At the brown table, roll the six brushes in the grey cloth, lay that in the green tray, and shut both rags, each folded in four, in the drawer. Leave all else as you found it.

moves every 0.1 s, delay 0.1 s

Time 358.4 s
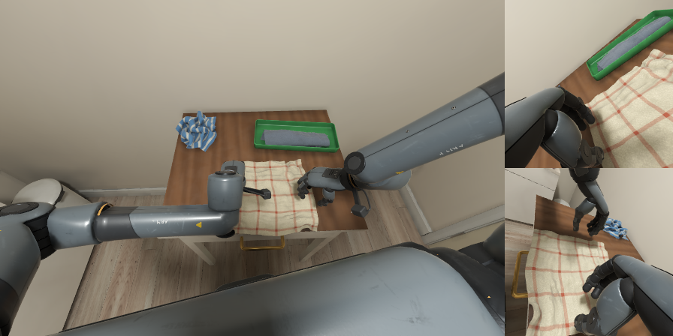C556 R545637316500600492420505560036t516521624i526573625m506573625r485573621e593506292 L490641330500600505503505400036t517480623i526427625m506427625r485427621e403587276 E487556

hold
R498500502 L498500501 B499500499
R497500505 L496500504500499500500 B496500495
R495499508500499500500 L494499507 B493500490
R495499510 L494499508 B490500485
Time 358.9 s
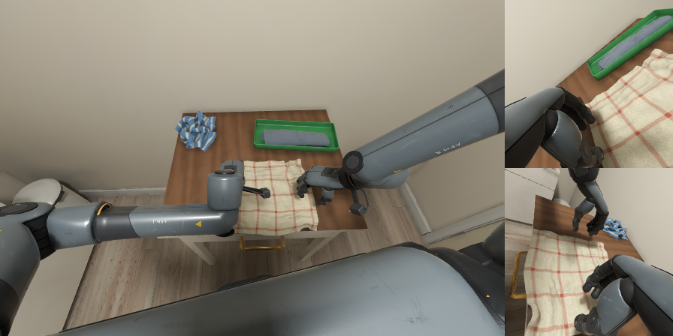C556 R544637317500600492420505560036t516521624i526573625m506573625r485573621e592506292 L489642330500600505503505400036t517480623i526427625m506427625r485427621e403586276 E487556

R494499512500499500500 L494499510501499500500 B488500483
R493500512500498500500 L492499510501498500500 B488500483
R491500512500498501500 L490500508500498500500 B490500486
R489500511500498501500e499505504 L489501506500498500500 B492500490
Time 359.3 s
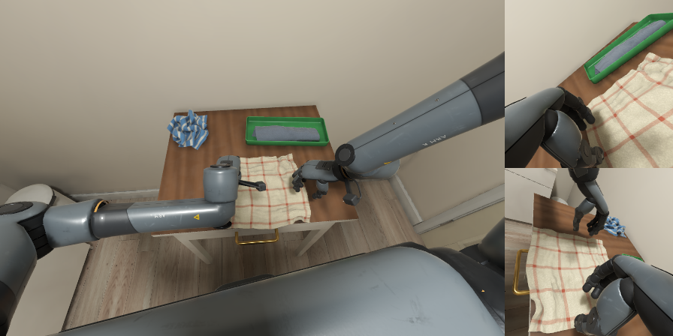C556 R541637323501600492419505558036t516521624i526573625m506573625r485573621e589506295 L486641335500600506505506400036t517480623i526427625m506427625r485427621e401586276 E487556

R490500508500498500500e498504504 L489500503500498500500e495496499 B496500495
R492500504500498500500 L491500500500498500500e495495499
R493499503500498500500 L493500499500498500500
R495500501 L495500499
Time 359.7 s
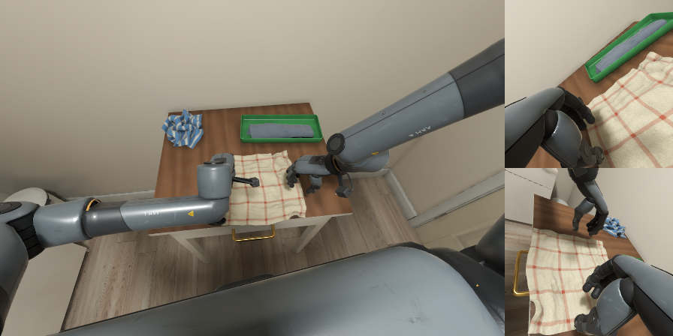C556 R537637326500600492417505556036t516521624i526573625m506573625r485573621e588508297 L482641336500600506508506400036t517480623i526427625m506427625r485427621e399584275 E487556

R498500500
L499500499
R500500500
R500500500500499500500
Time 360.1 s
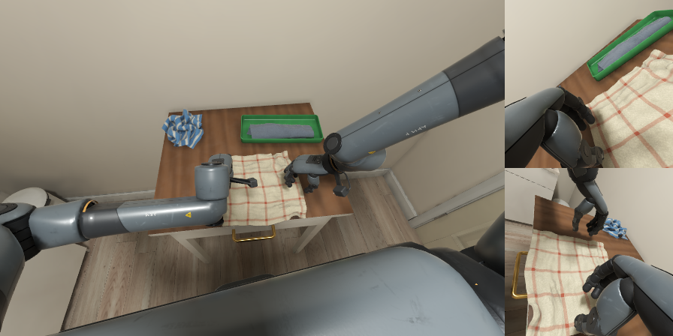C556 R536637326501600492417505555036t516521624i526573625m506573625r485573621e587508298 L480641336500600506509506401036t517480623i526427625m506427625r485427621e398584274 E487556

hold
L501500500
L500500500
E509498
E527494
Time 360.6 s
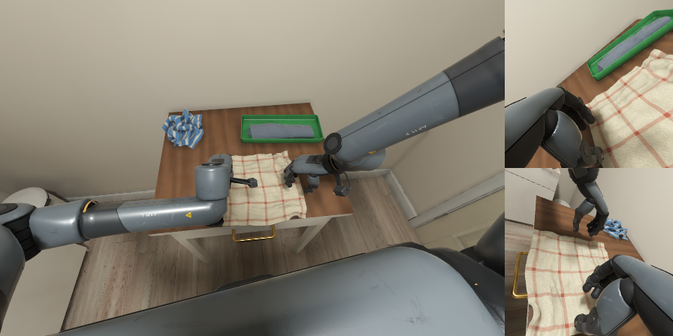C556 R536637326501600492416505554036t516521624i526573625m506573625r485573621e587508298 L480641336500600506509506401036t517480623i526427625m506427625r485427621e398584274 E487556

E544490
E545490
hold
hold
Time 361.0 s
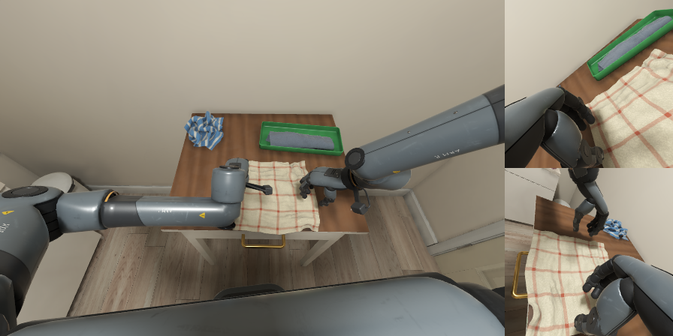C554 R549637320499600492425505566036t516521624i526573625m506573625r485573621e596508284 L495642337501600506495506400036t517480623i526427625m506427625r485427621e405584288 E495555

hold
hold
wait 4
R501499500
R503498500499500501500
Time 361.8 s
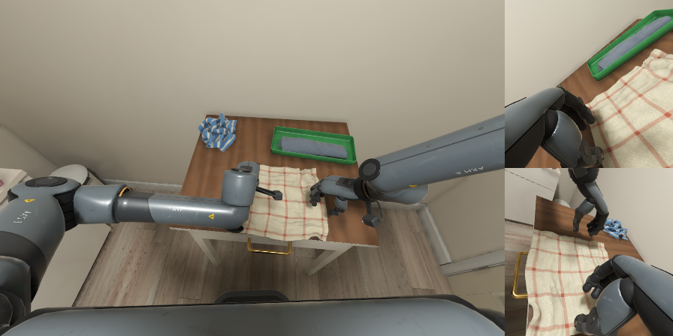C553 R553638317499600492428505569036t516521624i526573625m506573625r485573621e598509279 L500642337501600506490506401036t517480623i526427625m506427625r485427621e408584292 E498554

R505497500
R508497501498501501500
R511496501497502502500
R513495500497502502500
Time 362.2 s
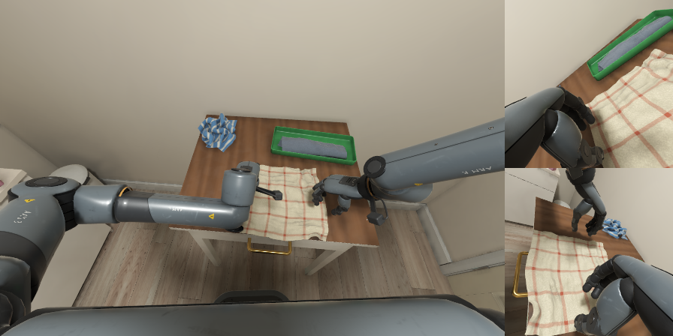C553 R555637317498599490429505570036t516521624i526573625m506573625r485573621e600509277 L500642337501600506490506401036t517480623i526427625m506427625r485427621e408584292 E498554

R515495498497502502500e516503482
R517496497496502501500e518505480
R517497495494502501500
R518498494494503500500e519510478
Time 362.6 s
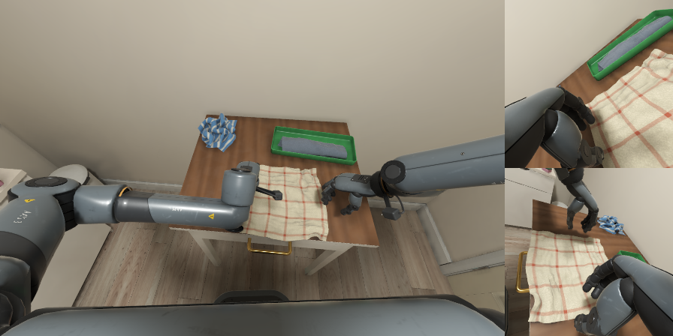C553 R561635316494599485431507572036t516521624i526573625m506573625r485573621e608510269 L500642337501600506490506401036t517480623i526427625m506427625r485427621e408584292 E498554

R520500494493504499500e518512477
R519502493493505498500e519516476
R519505493493506496500e519520476
R518507492494506495500e518523476
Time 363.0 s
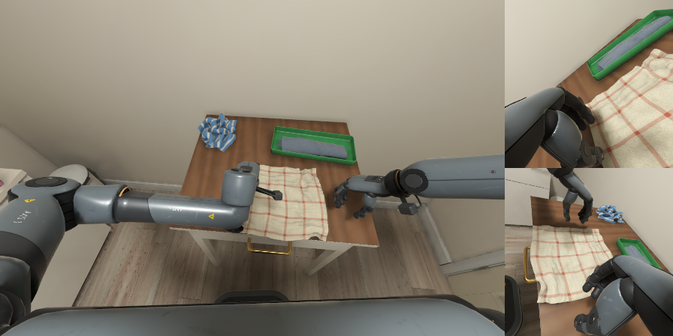C553 R569634314493597476434514574036t516521624i526573625m506573625r485573621e616516258 L500642337501600506490506401036t517480623i526427625m506427625r485427621e408584292 E498554

R516509494494507494500e516526479
R512511496495508493500e515530480
R509513498497510492500e513533482
R505513502499511492500
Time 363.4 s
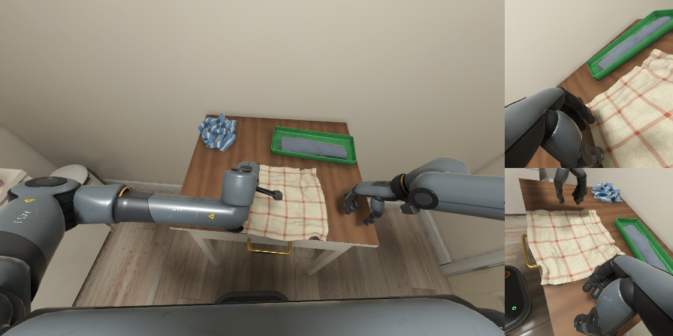C553 R576638310498594467443526578036t516521624i526573625m506573625r485573621e624528249 L500642337501600506490506401036t517480623i526427625m506427625r485427621e408584292 E498554

R501511505501511492500
R497511508503512492500e506536490
R493509511505512493500
R488506514507513494500e500538495
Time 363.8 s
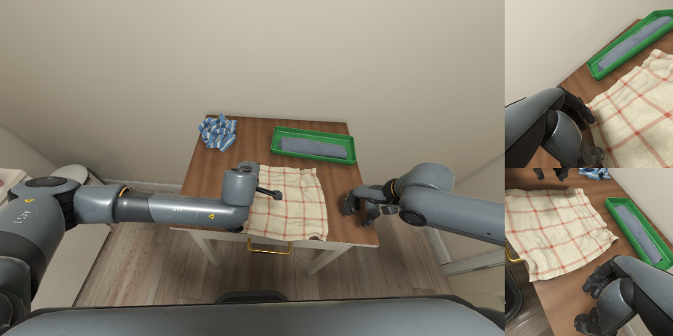C553 R577644312503594466463533587036t516521624i526573625m506573625r485573621e628544243 L500642337501600506490506401036t517480623i526427625m506427625r485427621e408584292 E498554

R486503516508513495500e499537497
R483499518510513496500e497535500
R482496518511512497500e495533502
R480493518512511498500e494530503
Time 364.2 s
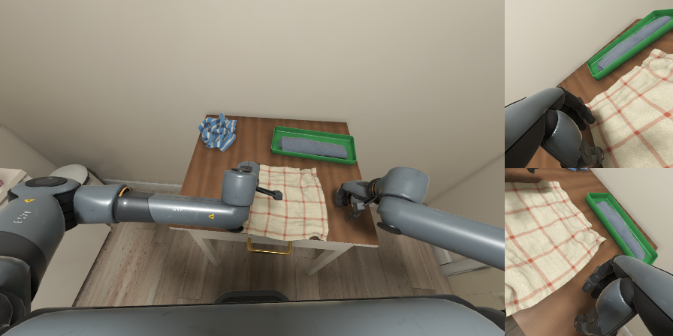C553 R571645319505597477483524596036t516521624i526573625m506573625r485573621e627561241 L500642337501600506490506401036t517480623i526427625m506427625r485427621e408584292 E498554

R480492516512511500500e493527504
R481490515511510501500e493524505
R483490513510508501500e493521505
R485490510509507501500e494517504
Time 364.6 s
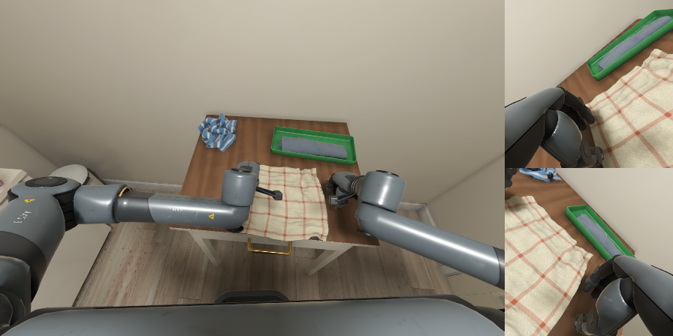C553 R562642327503600493500507600036t516521624i526573625m506573625r485573621e624573243 L500642337501600506490506401036t517480623i526427625m506427625r485427621e408584292 E498554

R488491508507506502500e494513504
R491493506505504502500e496509503
R494496504504502501500e497505502
hold
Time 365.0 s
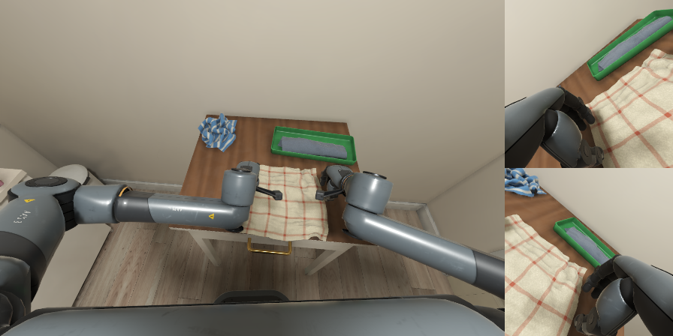C553 R557638331501600504509496600036t516521624i526573625m506573625r485573621e622579245 L500642337501600506490506401036t517480623i526427625m506427625r485427621e408584292 E498554

R499499500
hold
R500500500
hold
R499500502 L498500501 B499500499
R497500505 L497500503500499500500 B497500496
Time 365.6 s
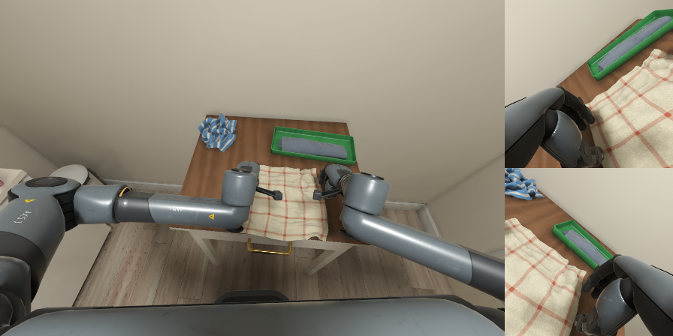C553 R556638332500600505509495599036t516521624i526573625m506573625r485573621e622580245 L500642337501600506490506401036t517480623i526427625m506427625r485427621e408584292 E498554

R496500508500499500500 L496499506 B494500491
R496500510 L496499509500499500500 B491500486
R496499512500499500500 L495499511 B488500482
R493499516500498500500 L492499512500498500500 B486500481
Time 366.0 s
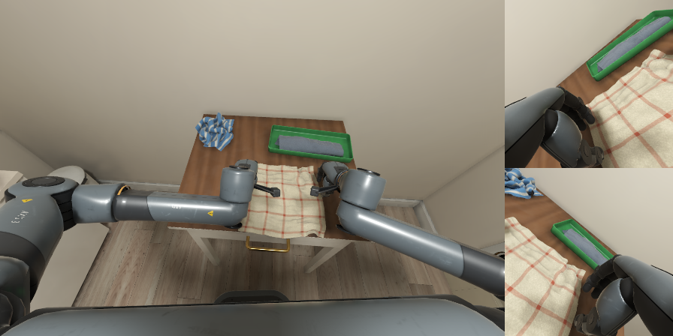C553 R555638334501600505509495600036t516521624i526573625m506573625r485573621e621582246 L499642339501600505491505401036t517480623i526427625m506427625r485427621e408584292 E498554

R490499518500497500500 L489500513500497500500 B486500480
R486499519500497500500 L486500513500497500500 B486500480
R485500519500497500500 L485500512501497500500 B487500481
R485500518500497500500 L485500511500496500500 B488500484
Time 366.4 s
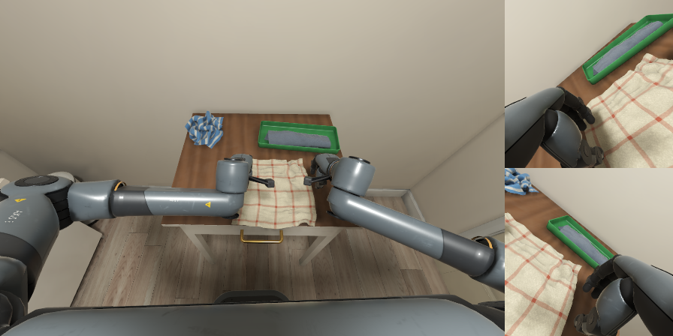C553 R550638343500600505505495600036t516521624i526573625m506573625r485573621e617586255 L494642346501600505494505400036t517480623i526427625m506427625r485427621e405583292 E498554

R486500514500496500500 L485500508500496500500e493494499 B491500487
R487500511 L487500505500497500500 B493500491
R489500508501498501500 L489500503500498500500 B496500495
R490499505501498501500 L491500501500498500500
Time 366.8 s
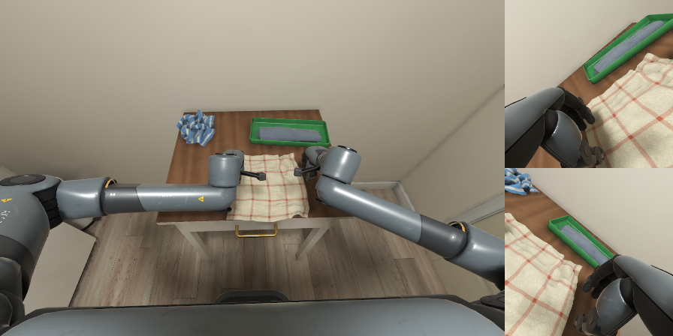C553 R544638349500600505500495600036t516521624i526573625m506573625r485573621e613589263 L488642349500600506500506400036t517480623i526427625m506427625r485427621e402580291 E498554

R492500503500498500500 L492500500
R495500502 L494501500500499500500
R498500501500499500500
L500499499
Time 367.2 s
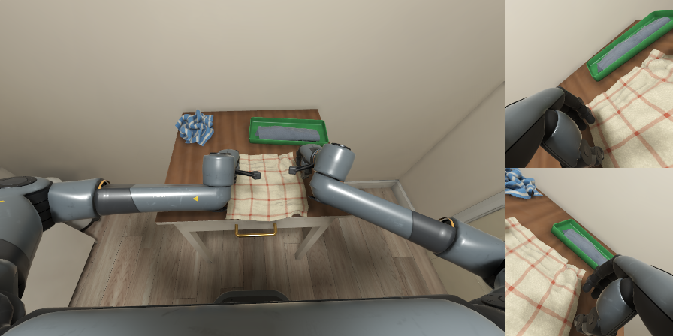C553 R541637351500600505498495600036t516521624i526573625m506573625r485573621e611591264 L484642349500600506502506400036t517480623i526427625m506427625r485427621e400580289 E498554

R500500499
hold
hold
hold
R500503500 L500502500
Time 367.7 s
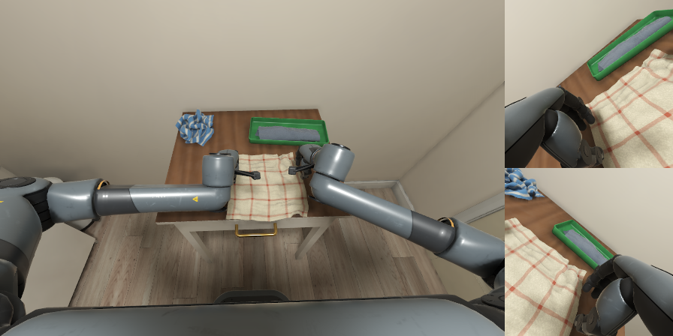C553 R540637351500600505497495600036t516521624i526573625m506573625r485573621e611591265 L484642349500600506502506400036t517480623i526427625m506427625r485427621e400580289 E498554

R500507500 L500505500
R500511500 L500509500
R500515500 L500511500
R500517500 L500513500
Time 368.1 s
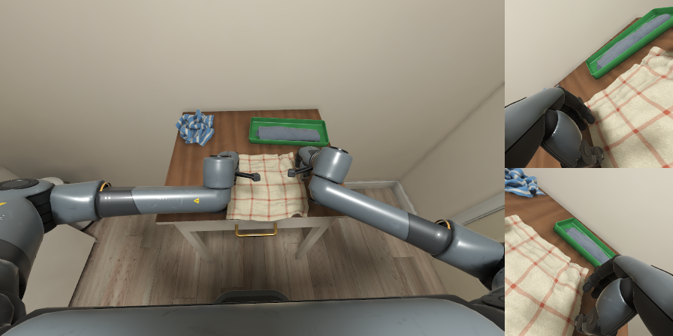C553 R540641351500600505497495600036t516521624i526573625m506573625r485573621e610592264 L484644349500600506502506400036t517480623i526427625m506427625r485427621e400581289 E498554

R499518500 L501514500
R500519499 L501514500500499500500
R500518499 L501513500
R500515499 L500511500
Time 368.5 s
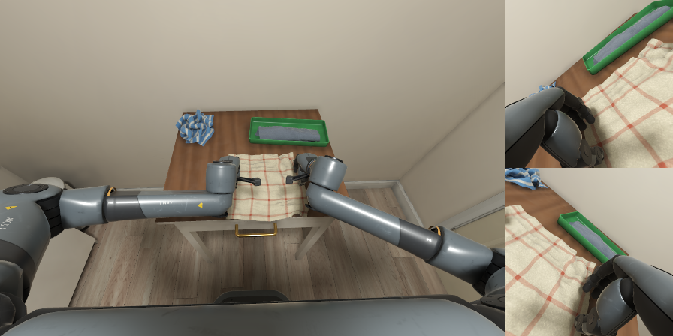C553 R540648351500600505497495600036t516521624i526573625m506573625r485573621e609595263 L485650349500600506503506400036t517480623i526427625m506427625r485427621e402584288 E498554

R499511500 L500508500
R499508500 L500506500
R500505500 L500504500
L500502500499500501500
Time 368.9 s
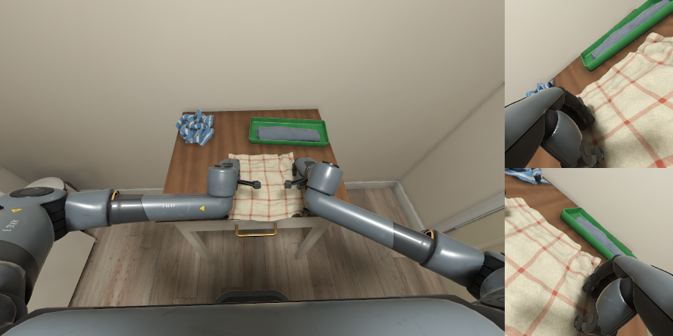C553 R540654351500600505497495600036t516521624i526573625m506573625r485573621e607597262 L485654349500600506503506400036t517480623i526427625m506427625r485427621e403586288 E498554

hold
R500500500 L500499500500500500500
hold
L500500500
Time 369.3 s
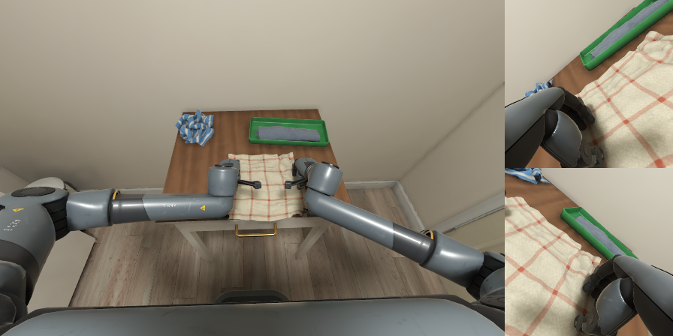C553 R540654351500600505497495600036t516521624i526573625m506573625r485573621e607597262 L485654349500600505503505400036t517480623i526427625m506427625r485427621e403586288 E498554

R500501500 L500501500
R500503500 L500503500
R500504500 L500503500
R500504500 L500503500
R500504500 L500503500
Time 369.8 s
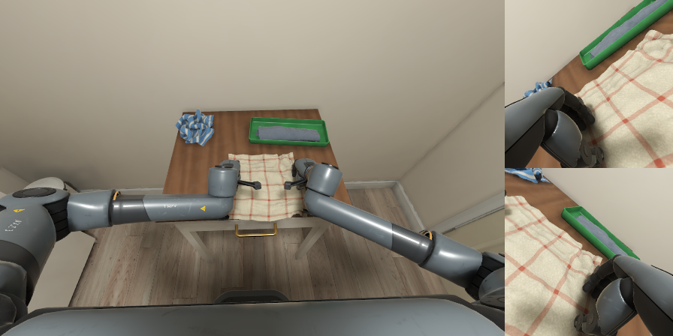C553 R540655351500600505497495600036t516521624i526573625m506573625r485573621e607597262 L485655349500600505503505400036t517480623i526427625m506427625r485427621e404586288 E498554

R501504500 L499504500
R501505500
hold
R501504500t501499501
Lt500500501
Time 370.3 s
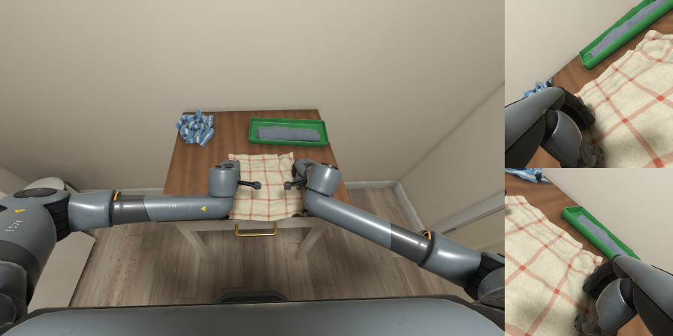C553 R540655351499600505497495600035t516521623i526573625m506573625r485573621e606598262 L485655350500600505503505400036t517479623i526427625m506427625r485427621e404586288 E498554

hold
Rt501499500
hold
Rt501498500
Rt501501500i500497500m500498500r500497500 L499504501t500498500i500502500m500502500r500502500
R500504501t501506499i500495499m500498499r501493500 L499504502t500496499i500501500m500501500r500505500
R500504503t501512498i499492498m500497499 L499503503t501491498i500503499m500502499r500505500
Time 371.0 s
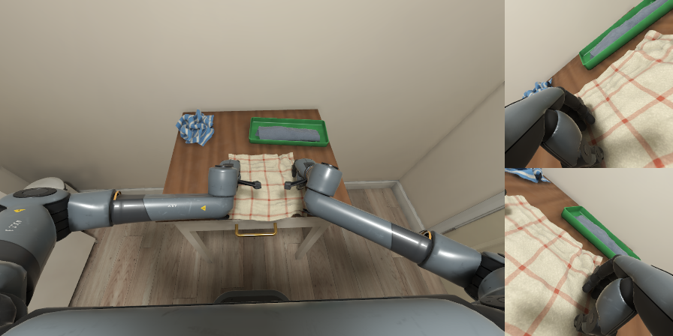C553 R540655351500600505497495600034t517521624i526572625m506572625r485572621e607598262 L485655350500600505503505400035t516479624i526428625m506428625r485428621e404586288 E498554

R500504504t501517497i499491498m500496499r500496500 L499503504t501486497i500506499m500503499r500504500
R500504504t501510498i500495499r500498500 L500502504t501485497i499507499m500504499
R500502504t501508498i500496499m500496499r500497500 L500502504i500506499
R500502503t501506499i500496500m500496500r500496500 L500501503t501493498i500505499m500503499r500502500
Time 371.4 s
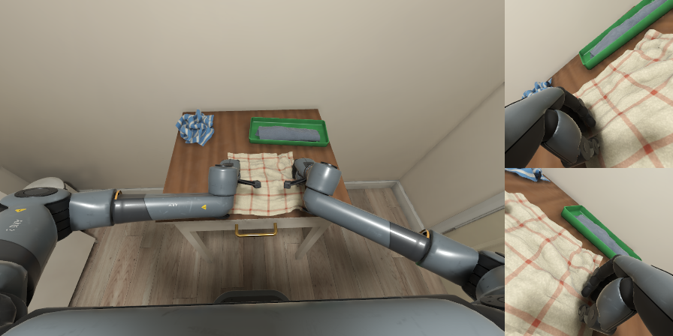C553 R540656352500600505497495600014t518535621i525563623m506568624r486566621e606598262 L485656351500600505503505400018t517466621i525433624m506431624r486433621e404586288 E498554

R500502503 L500501503t501496499i500504500m500504500r500503500
R500502503t500504499i500496499m500497500r500497500 L500502504t500497500i500503500r500503500
R500503504t500504499i500496499m500497500r500497500 L500502505t500497500i500503500m500503500r500503500
R500503505m500497500r500497500 L500503505t500497500i500502500m500502500r500503500
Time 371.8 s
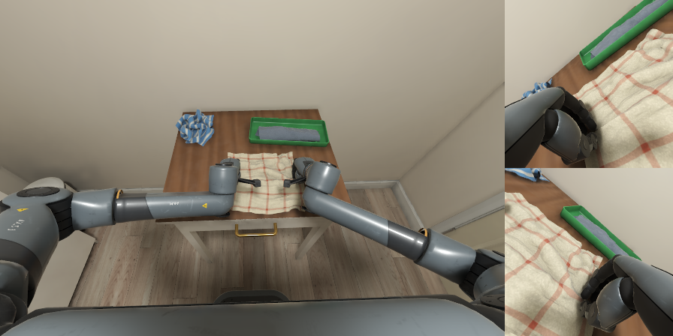C553 R540656353500600506497494600002t518541620i525558622m506563623r486562621e606598263 L485656353500600505503505400004t518459620i525440623m506436623r486436621e405587289 E498554

R500503504t500503500i500498500r500497500 Lt500497499i500502500m500502500r500504500
Ri500498500 Lt500497499i500501500m500502500
Rt500504499m500499501r500498500 L499503501t500496499i500501500r500503500
R501504500i500497500r500498500 Lm500502500
Rt500504499r500498500 Li500501500
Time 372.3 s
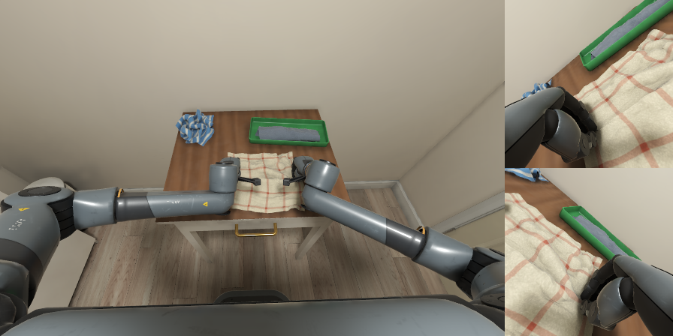C553 R540656355499600506497494600000t518543620i524555622m506559623r487557621e605598264 L485656354500600506503506400000t518457620i524443622m506440623r486441621e405587289 E498554

Rt501504499m500498500r500498500 Li500502500m500502500r500501500
Rt501505499i500497499r500498500 L499504500t501496499r500501500
Ri500497499m500498500 Lr500501500
Ri500496499r500498500 Li500502499m500502500r500501500
Rt501505498m500499500 Lt501495498r500501500
Rm500499500 Li500503499r500501500
Ri500495499
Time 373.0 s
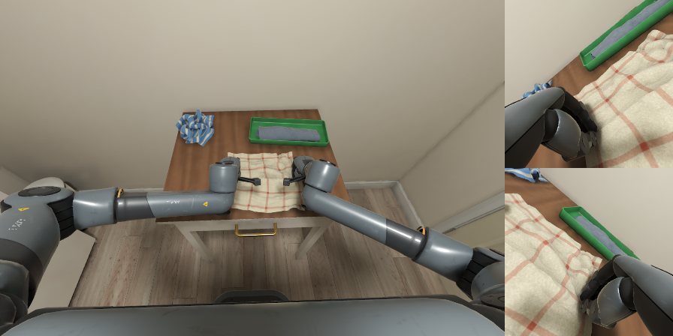C553 R540656355499600506497494600000t517545620i524555623m506556623r487554621e605598264 L485656354500600506503506400000t518456620i524443622m506441623r486443621e405587289 E498554

R501504500m500499500 L499503500
R501502500 L499501500
R501499500t502506498m500498500r500499500 L499498500
R501495500 L500494500
R500489500i500495498 L500489500m500501500r500501500
R500485500499500500500i500494498r500499500 L500486499
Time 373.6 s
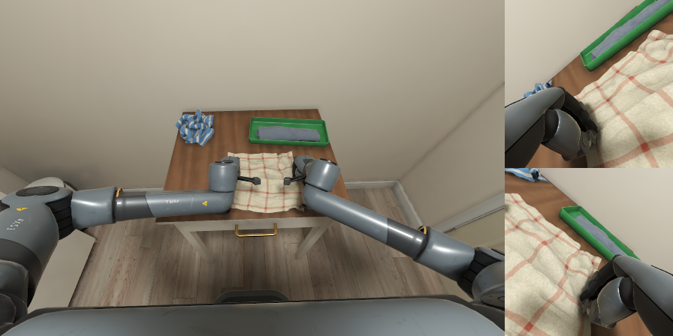C553 R540655354500600505497495600000t517545620i524554624m506555623r487553621e605598264 L485655353500600505503505400000t518454619i524444622m506442623r487443621e405586288 E498554

R500484500t501506498 L500484499
R500487501t500496503i500498501m500498501r500495500 L501487500i500503499m500501500
Rr500499500
R500498500t500498502i500497500m500497501 L500499500t499508504i500497502m500500502r500503500
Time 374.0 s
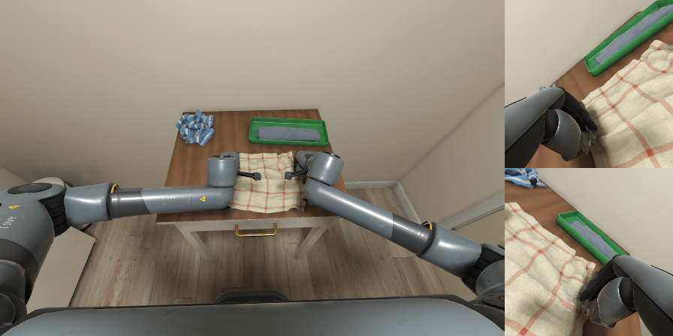C553 R540649355500600504497496600000t516544621i524554624m506554624r487551621e607596265 L485649353500600505503505400000t518454619i524443623m506443623r487444621e403584289 E498554

Rt501502500i500497499m500499500 Lt499507504i500499502m500502502r500504500
Rt501509497i499493498m500498499 Lt499505503i500500501m500503501
Rt502511496i499493497m500498498 Lt500499501i500504500m500505500r500502500
R500500500t501506497i500496498m500500499r500502500 L500500500t500508501i500496501m500493500r499492500
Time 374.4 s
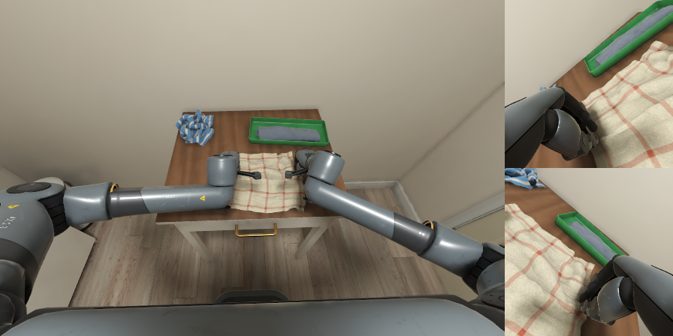C553 R540648355500600504497496600000t516542623i524553625m506552624r487551621e607596265 L485648353500600505503505400001t517461623i524442624m506445625r487448621e403584289 E498554

Rt501493500i501507500m500510501r499512501 Lt500514500i501489500m500487499r499486500
Rt501478502i502523502m500519502r498523501 L500500501t500518500i501484500m500486499r498482500
R499500500t500472502i502524501m500522501r498524500 L500500501499500500500m500487500
R499501500499500500500t500479500i502518499 L500501501m500492501r499492500
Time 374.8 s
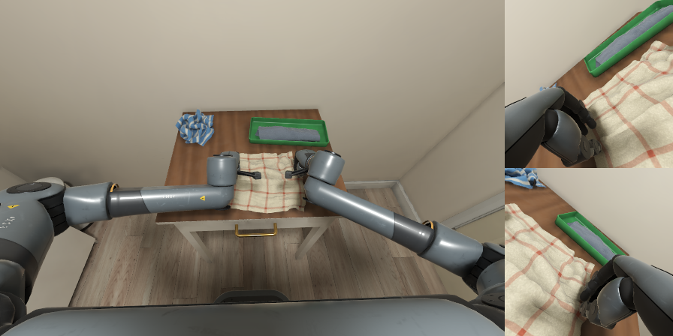C553 R540649355500600504497496600010t517535623i525561625m506562625r486563622e607596265 L485648353500600505503505400022t517473624i525433625m506435624r486435621e403584289 E498554

R499501499m500509499r499507499 L500501502
R499500499499500500500 L500501502499500500500
Rt500499500
R500501500 L500500501499500500500
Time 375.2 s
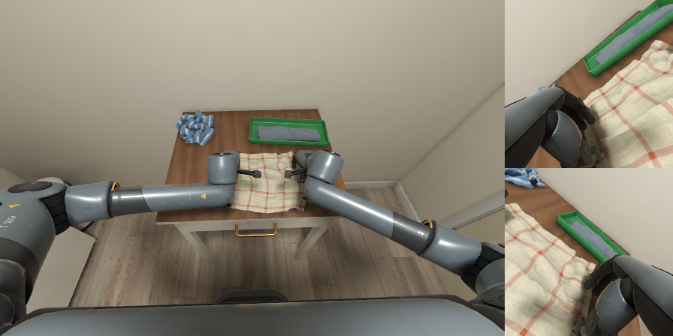C553 R540649354500600503497497600047t517515623i526579624m506578624r485579621e606596265 L485649354500600504503504400036t517480624i526427625m506427625r485427621e404584290 E498554

R500501500499500500500 L500501502
hold
R499500500 L500500502499500500500
L501500501
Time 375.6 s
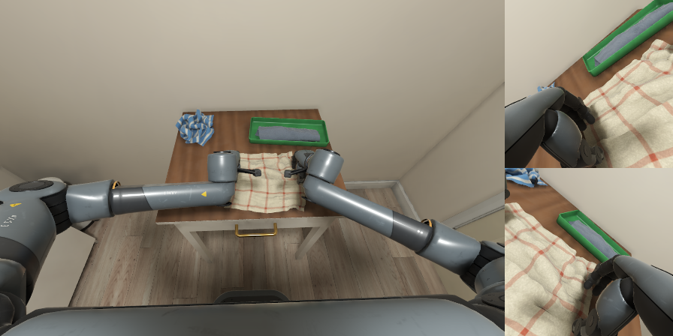C553 R540649354500600502497498600048t517514624i526579624m506579624r485579621e606596266 L485649355500600503503503400036t517480624i526427625m506427625r485427621e404584290 E498554

hold
R500501500 L500501500
R500503500 L500503500
R500505499 L500506500
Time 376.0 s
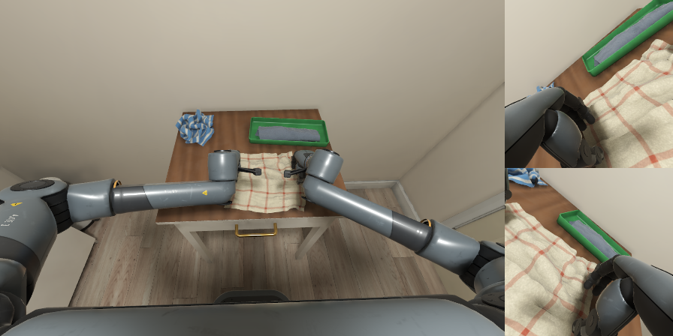C553 R539649354500600502497498600048t517514624i526579624m506579624r485579621e606596266 L485649355500600502503502400036t517480624i526427625m506427625r485427621e405584290 E498554

R500508499 L500508500
R500509500 L500509500
R500508500 L500508499
R500506500 L500506499
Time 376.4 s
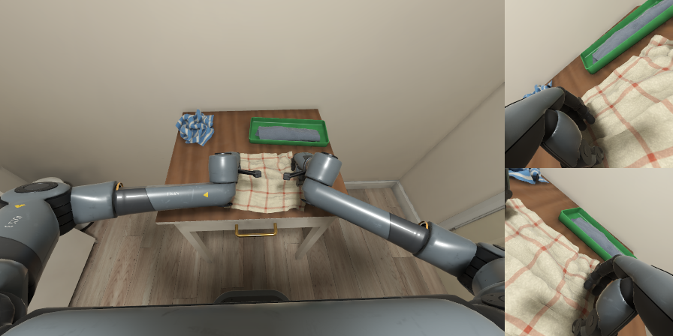C553 R539652354500600502497498600048t517514624i526579624m506579624r485579621e605597265 L485652355500600502503502400036t517480624i526427625m506427625r485427621e405585290 E498554

R500504500 L499504500
R500503500 L499503500
L500501500
hold
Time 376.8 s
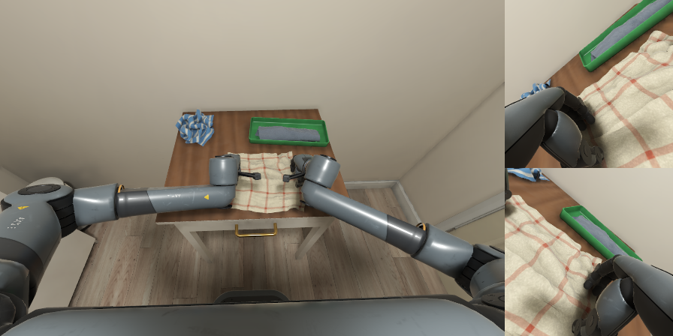C553 R539654354500600502497498600048t517514624i526579624m506579624r485579621e605598265 L485655355500600502503502400036t517480624i526427625m506427625r485427621e406586289 E498554

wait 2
R500500500 L500500500
R500501500 L500502500
R500502500 L500503500
R500503500 L500503500
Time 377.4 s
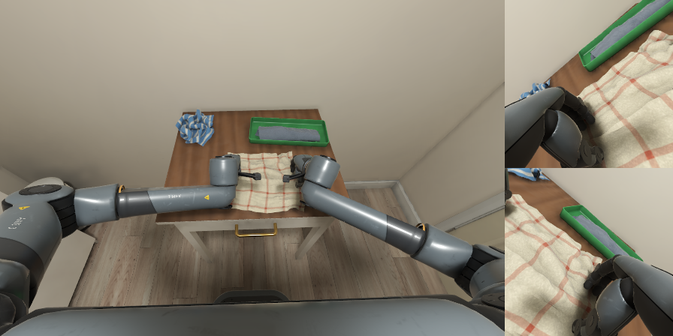C553 R539655354500600502497498600048t517514624i526579624m506579624r485579621e605598265 L485655355500600502503502400036t517480624i526427625m506427625r485427621e406586289 E498554

R500503500 L500502500
R500503500 L500503500
R500504500 Lt500502500i500498500m500497500r500498500
Lt501503500
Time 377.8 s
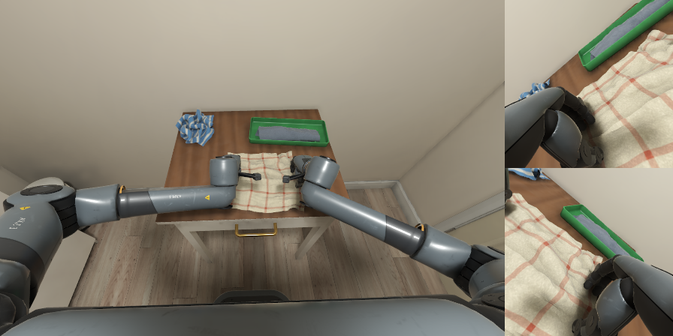C553 R539656355500600502497498600048t517514623i526579624m506579624r485579621e604598265 L485655355500600502503502400036t516480623i526427625m506427625r485427621e406587290 E498554

Lm500498500r500498500
Lt501504500i500499500
Rt501498500i500502500m500502500r500502500 Lt501506501i500497500m500498500r500497500
Lt501507501
Lm500498500
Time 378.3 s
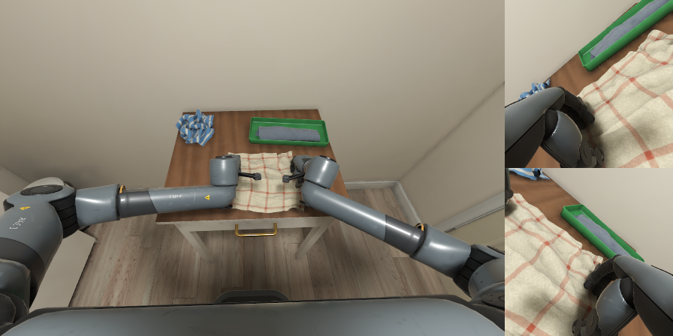C553 R539656355500600502497498600048t516514623i526579624m506579624r485579621e604598265 L485655356500600502503502400040t517481623i526425625m506424625r485424621e406587290 E498554

R500503500t501497500 L499504499t500505500
Rt501495500i500502500m500502500r500502500 Lt500507500i500497500m500497500r500497500
L499503499t500508500
Rt500495501m500502500
R500504499
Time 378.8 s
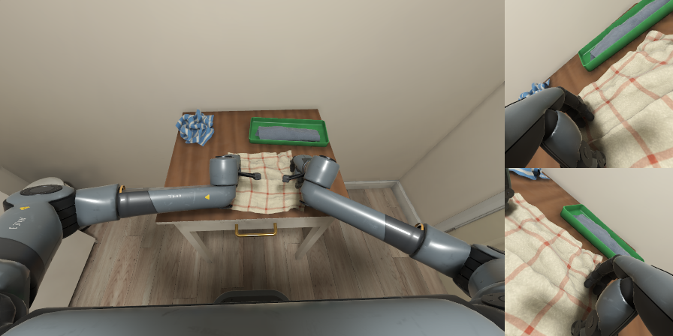C553 R539656355500600502497498600054t517512623i527582624m506582624r484582621e604598265 L485655355500600502503502400050t517487624i527420625m506420625r484420621e406587290 E498554

Rt500494500i500502500m500503500r500503500 L500503499t500506500i500497500m500497500r500497500
Rt500494500
R500504499r500502500
Lt501502500
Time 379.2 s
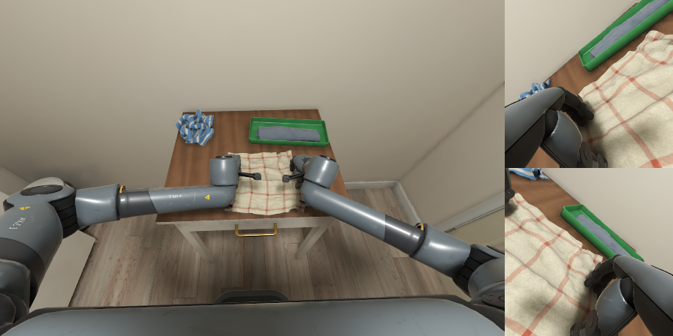C553 R539656355500600502497498600059t517508624i527584624m506585624r484585621e604598265 L485655355500600502503502400058t517492624i527418625m506418625r484417621e406587290 E498554

Rt501495500i500502500m500502500r500502500 Lt501504500i500497500m500497500r500497500
hold
Rt501494500i500503500m500503500r500503500 Lt501505499i500496500m500495500r500496500
R501503499
Rr500501500
